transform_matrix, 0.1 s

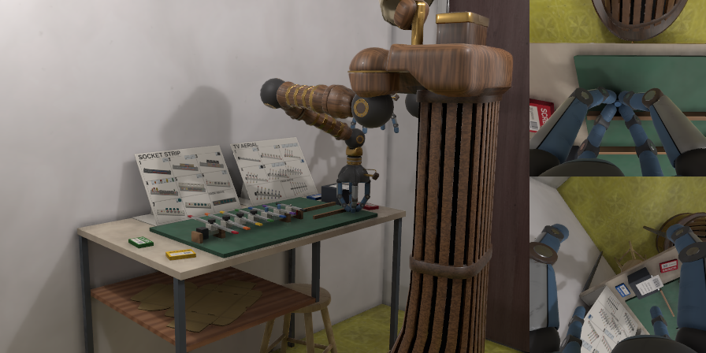R 450 -678 318, 0 0 -100, 0 100 0, 195, tips 0 -110 179, 109 0 179, 0 109 179, -109 0 179. L 346 -225 37, 0 0 -100, -51 86 0, 13, tips 0 16 179, 17 0 179, 0 -17 179, -17 0 179. Base. Camera -612 1918 573, 53 -83 -17, -84 -54 0
right matrix: -1.000 0.001 -0.002 0.450 0.001 1.000 0.002 -0.678 0.002 0.002 -1.000 0.318; gripper: 0.195; thumb: 0.000 -0.110 0.179; index: 0.109 0.000 0.179; middle: 0.000 0.109 0.179; ring: -0.109 0.000 0.179
left matrix: -0.860 -0.511 0.003 0.346 -0.511 0.860 0.001 -0.225 -0.003 -0.001 -1.000 0.037; gripper: 0.013; thumb: 0.000 0.016 0.179; index: 0.017 0.000 0.179; middle: 0.000 -0.017 0.179; ring: -0.017 0.000 0.179
base: 0.000 0.000 0.000

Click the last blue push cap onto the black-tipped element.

right matrix: -1.000 0.001 -0.001 0.450 0.001 1.000 0.001 -0.678 0.001 0.001 -1.000 0.318
left matrix: -0.860 -0.511 0.003 0.346 -0.511 0.860 0.000 -0.224 -0.003 -0.001 -1.000 0.037; gripper: 0.006; thumb: 0.000 0.012 0.179; index: 0.013 0.000 0.179; middle: 0.000 -0.014 0.179; ring: -0.011 0.000 0.179
